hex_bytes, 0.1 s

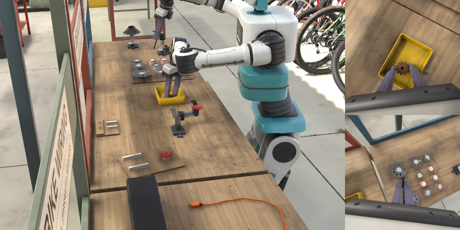R -98 584 2223, -31 94 14, 38 -2 92, 4. L -26 768 1871, -18 97 16, 68 0 73, 47. Base. Camera 799, -1 42 91, 100 2 0

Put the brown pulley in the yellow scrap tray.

800800800800800800FF17F6803830800800800B52800800800
